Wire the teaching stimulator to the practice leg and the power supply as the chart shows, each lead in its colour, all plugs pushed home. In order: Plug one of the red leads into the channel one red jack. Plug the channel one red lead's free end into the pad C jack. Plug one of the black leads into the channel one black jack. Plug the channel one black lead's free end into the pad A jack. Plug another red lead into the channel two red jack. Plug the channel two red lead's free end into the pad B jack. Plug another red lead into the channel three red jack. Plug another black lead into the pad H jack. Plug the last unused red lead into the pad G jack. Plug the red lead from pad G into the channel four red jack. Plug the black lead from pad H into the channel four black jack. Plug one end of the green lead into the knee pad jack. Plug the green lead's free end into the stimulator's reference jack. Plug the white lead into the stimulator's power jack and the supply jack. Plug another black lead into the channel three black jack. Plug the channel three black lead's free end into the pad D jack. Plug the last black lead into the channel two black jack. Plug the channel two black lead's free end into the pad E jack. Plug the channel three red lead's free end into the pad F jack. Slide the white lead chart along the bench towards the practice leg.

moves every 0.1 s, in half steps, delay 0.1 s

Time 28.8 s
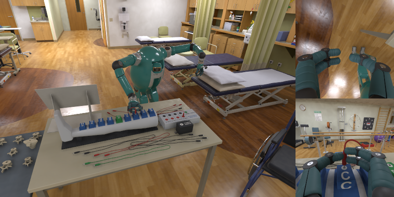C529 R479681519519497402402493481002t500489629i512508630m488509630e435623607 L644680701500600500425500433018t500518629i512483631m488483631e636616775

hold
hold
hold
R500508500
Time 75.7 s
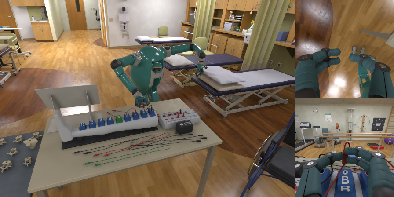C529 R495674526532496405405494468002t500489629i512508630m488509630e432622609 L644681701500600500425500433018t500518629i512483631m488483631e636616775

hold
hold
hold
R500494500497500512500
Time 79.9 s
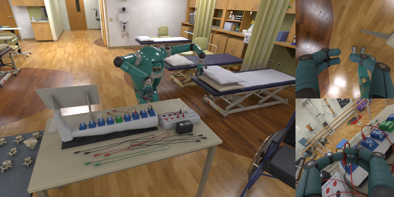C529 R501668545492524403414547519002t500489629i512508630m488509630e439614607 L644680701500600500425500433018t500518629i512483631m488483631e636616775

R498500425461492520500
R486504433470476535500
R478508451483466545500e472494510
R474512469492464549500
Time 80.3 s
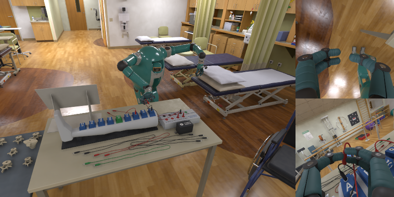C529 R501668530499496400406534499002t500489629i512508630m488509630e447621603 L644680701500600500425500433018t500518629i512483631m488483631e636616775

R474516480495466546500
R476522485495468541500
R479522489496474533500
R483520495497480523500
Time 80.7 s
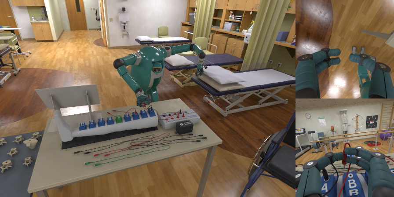C529 R496672526527496404404499473002t500489629i512508630m488509630e437619607 L644680701500600500425500433018t500518629i512483631m488483631e636616775

R490512498499488513500
hold
hold
hold
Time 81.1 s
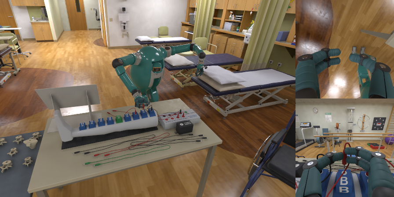C529 R495674526533497406406494468002t500489629i512508630m488509630e435618608 L644680701500600500425500433018t500518629i512483631m488483631e636616775

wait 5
R500504500
R499508502
R500512500
R501512498
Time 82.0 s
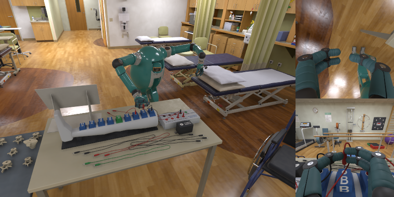C529 R495674526532497405406494468002t500489629i512508630m488509630e436619608 L644680701500600500425500433018t500518629i512483631m488483631e636616775

R501512498
R498514499
R501512498
R502508496
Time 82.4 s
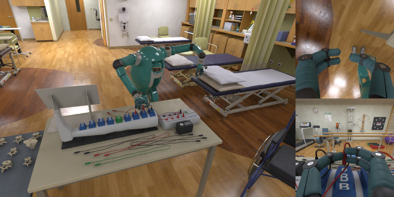C529 R495678525532497405406494468002t500489629i512508630m488509630e437621607 L644680701500600500425500433018t500518629i512483631m488483631e636616775

R502506496
R501508498
R501510498
R500510500
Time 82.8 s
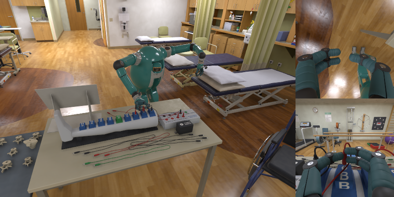C529 R495679525533497405406494468002t500489629i512508630m488509630e438622606 L644680701500600500425500433018t500518629i512483631m488483631e636616775

hold
R500506500
hold
hold
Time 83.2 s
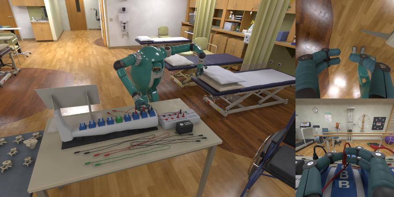C529 R495680525532497405406494468002t500489629i512508630m488509630e438622606 L644681701500600500425500433018t500518629i512483631m488483631e636616775

R500506500
R500512500
R500518500
R500522500
R500528500
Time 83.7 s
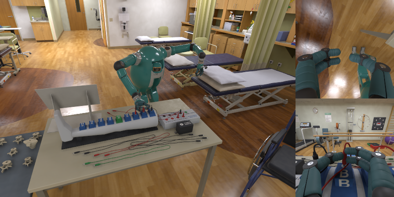C529 R495681525532496405406494468002t500489629i512508630m488509630e439623606 L644680701500600500425500433018t500518629i512483631m488483631e636616775

R500530500
R500532500
hold
hold
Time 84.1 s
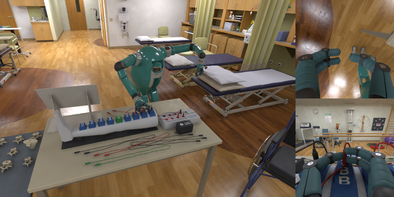C529 R495682525532495405405494468002t500489629i512508630m488509630e440625605 L644681701500600500425500433018t500518629i512483631m488483631e636616775

R499510497502500501500t500515489i500488492m500486492
R501516498504500502500t500507495i500496496m500494496
R501516498t500496500i500506500m500504500
R498512504504498502500t500492502i500509501m500508501
R490502522t500492502i500509501m500508500
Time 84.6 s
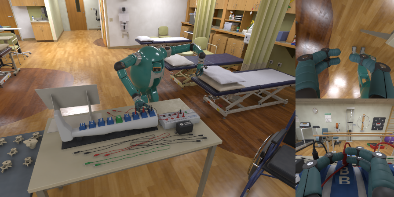C529 R495682525532496405405494468004t500489628i512509629m488511630e440625605 L644681701500600500425500433018t500518629i512483631m488483631e636616775

R480494546504500502500i500508501m500507500
R461500568510496511500t500498500i500503501m500505500
R445512581520492520500t500500499i500500501m500503500
R436534577527488527500i500499500m500499500
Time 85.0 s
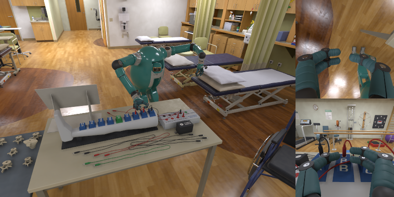C529 R491683534534502406406491466021t500481630i512519631m488519631e432620609 L644680701500600500425500433018t500518629i512483631m488483631e636616775

R432552566531486533500
R430558561534482537500
R427556562534480537500
R427552562534478537500m500499500
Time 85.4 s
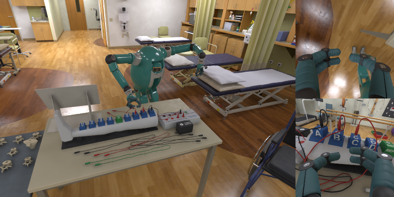C529 R476693549539531413414479454020t500481629i512518631m488518631e417612621 L644680701500600500425500433018t500518629i512483631m488483631e636616775

R425548561534478537500
R424544563534476537500
R425538561533476534500
R422534558535474535500
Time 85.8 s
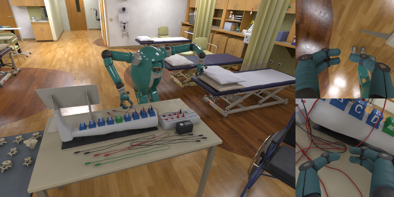C529 R459704564539562432431471434019t500481629i512518631m488517631e408606633 L644680701500600500425500433018t500518629i512483631m488483631e636616775

R421530557534474537500
R421526555534472537500
R422522553537472536500e519468497
R422514549539472537500
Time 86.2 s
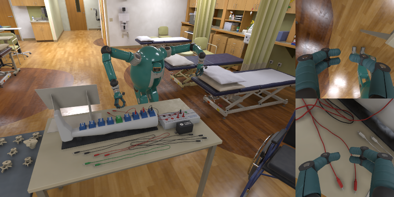C529 R440712579528588461457475413019t500481629i512518631m488517631e408596638 L644680701500600500425500433018t500518629i512483631m488483631e636616775

R422510544539472537500
R427508538538472534500
R438510527537474531500
R462524512527482523500
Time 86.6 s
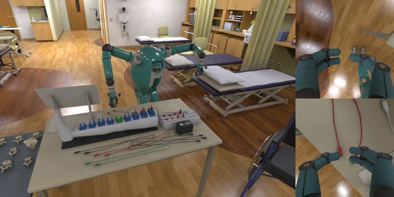C529 R424714587511599488478490403019t500481629i512518631m488517631e410595637 L644680701500600500425500433018t500518629i512483631m488483631e636616775

R485536500516490514500
R498526499
hold
R500500500
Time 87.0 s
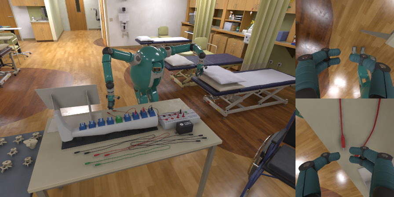C529 R419719589500600502488502401019t500481629i512518631m488517631e411600632 L644680701500600500425500433018t500518629i512483631m488483631e636616775

hold
R502504501
R513522501500498500500
R522538501
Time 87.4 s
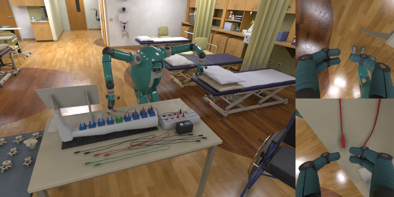C529 R419720589499600502488502401019t500481629i512518631m488517631e411601632 L644680701500600500425500433018t500518629i512483631m488483631e636616775

R527540499498498499500
R527536499498496499500
R517528501
R506518501
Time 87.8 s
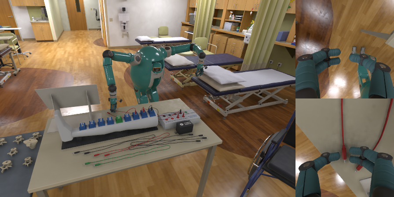C529 R424728589500600501490501400019t500481629i512518631m488517631e412606628 L644680701500600500425500433018t500518629i512483631m488483631e636616775

R502510501
hold
R499506502500500500500t500500501
Ri500500501
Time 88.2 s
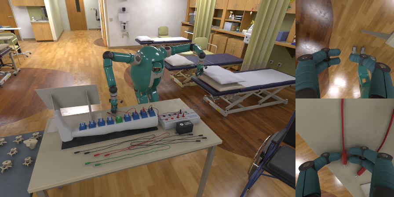C529 R425730589500600500490500400018t500482629i512517630m488517630e412608627 L644680701500600500425500433018t500518629i512483631m488483631e636616775

Rm500501501
Rt500504501i500497501m500497501
R499504502i500496501m500496501
R499502502t500504500i500495500m500496500
Rt500503500i500495500m500495500
Rt500503500i500495500m500495500
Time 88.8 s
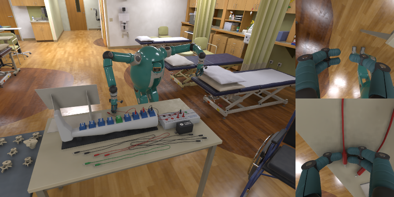C529 R425730589500600500490500400010t500486629i512513630m488513630e412608627 L644681701500600500425500433018t500518629i512483631m488483631e636616775

Rt500503500i500496500
Rt500498500i500495500m500501500
R500502500t500505497i500496498m500496498
Rt500512492i500491494m500490494
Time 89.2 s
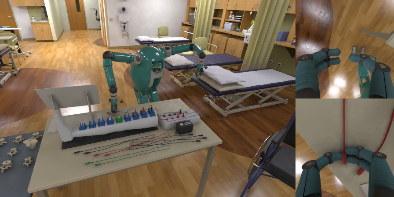C529 R425729589500600500490500400007t500486629i512509630m488511630e412608627 L644680701500600500425500433018t500518629i512483631m488483631e636616775

Rt500517488i500488492m500486492
Rt500517489i500487492m500485492
hold
Ri500487492
Ri500486492
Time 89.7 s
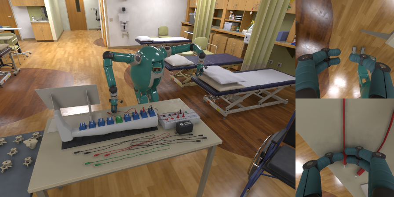C529 R425730589500600500490500400002t500489628i512508629m488509630e412608627 L644680701500600500425500433018t500518629i512483631m488483631e636616775

hold
R500496500
R502474501
R504444500496500498500
R510416498490504493500
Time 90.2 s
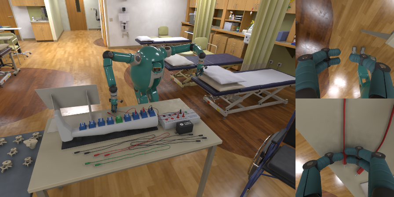C529 R425726589500600500490500400002t500489628i512507630m488509630e412603630 L644680701500600500425500433018t500518629i512483631m488483631e636616775

R517396496481508488500
R530386491474512480500
R542388488469514476500
R553398484466514472500
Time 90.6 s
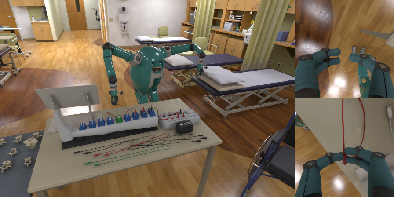C529 R429706588508599487484488402002t500489628i512507630m488509630e411590641 L644680701500600500425500433018t500518629i512483631m488483631e636616775

R563408480465514470500
R574422476464514467500
R582434472463514464500
R590448469464514462500
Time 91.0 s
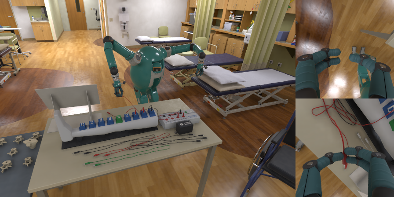C529 R443685583526588460469468410002t500489628i512507630m488509630e410580656 L644680701500600500425500433018t500518629i512483631m488483631e636616775

R595460467465514461500
R600470467466512459500
R600476465464512458500
R601484463466512459500
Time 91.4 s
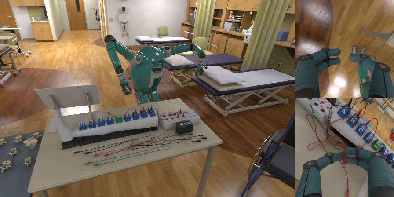C529 R464675575543564436449458424002t500489628i512507630m488509630e414579651 L644681701500600500425500433018t500518629i512483631m488483631e636616775

R602488462468510458500
R607492460471508457500
R610496459472506459500
R612502457476506461500
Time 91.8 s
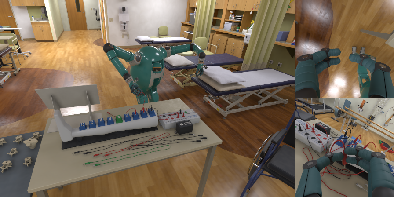C529 R488671567553531421431462439002t500489628i512507630m488509630e413596633 L644680701500600500425500433018t500518629i512483631m488483631e636616775

R614506458482504462500
R617510457490502467500
R620514454498502475500e569612441
R620522454504500480500e583596449
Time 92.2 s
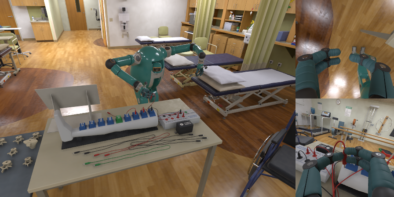C529 R513672557555505417420475445002t500489628i512507630m488509630e420626616 L644680701500600500425500433018t500518629i512483631m488483631e636616775

R621532457507500484500e590588459
R614544458508500486500
R606560461510500487500
R586580468509500489500
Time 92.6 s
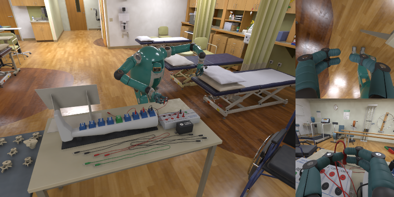C529 R540678548555501416417488445002t500489628i512507630m488509630e440646607 L644680701500600500425500433018t500518629i512483631m488483631e636616775

R563590475506498492500
R537586486504498495500
R514568493
R501538498
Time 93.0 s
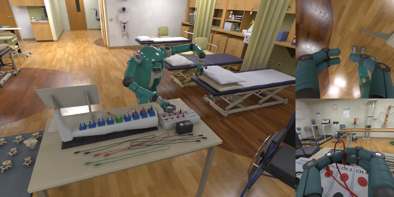C529 R555696543555501417417497445002t500489628i512507630m488509630e457662607 L644681701500600500425500433018t500518629i512483631m488483631e636616775

R500514500
R498502499
hold
hold
R500500500
